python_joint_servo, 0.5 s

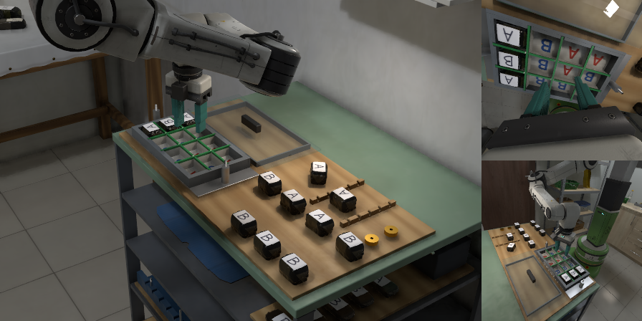R joints 7 65 -96 91 -115 85 55, 656 322 104, 0 0 -100, 52 -85 0, 49. Torso joints 493. Base. Camera 73 -993 871, 41 75 -52, 88 -47 1
arm.servo_j([0.127, 1.135, -1.681, 1.594, -2.013, 1.482, 0.962])
arm.gripper.move(0.049)
torso.move(0.493)
base.move(0.000, 0.000, 0.000)

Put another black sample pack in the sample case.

arm.servo_j([0.249, 1.101, -1.669, 1.642, -2.046, 1.514, 1.267])
